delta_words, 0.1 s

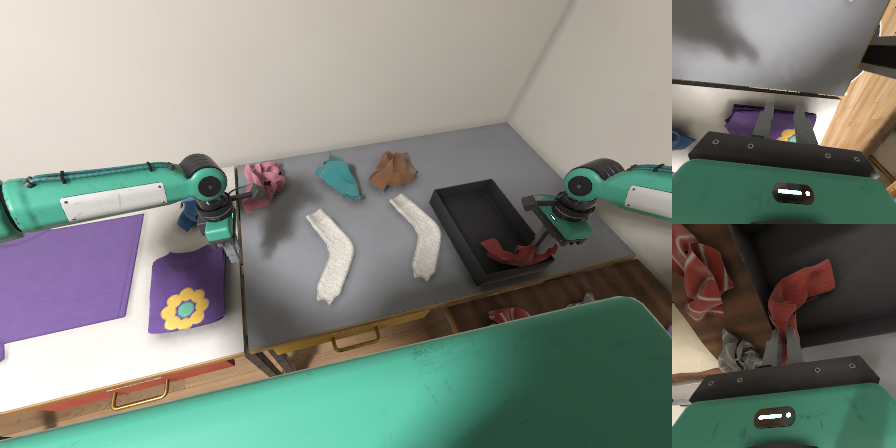R 501 611 373, 1 99 -12, -11 12 99, 9. L -239 591 347, 5 98 -19, 23 -20 -95, 30. Base. Head -12 54. Camera 1512, 0 81 59, 100 0 0

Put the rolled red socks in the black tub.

R left 3 down 5 away 2 tipnear 7 ccw 2 tipright 1 close 2 L right 0 tipaway 0 B500500500
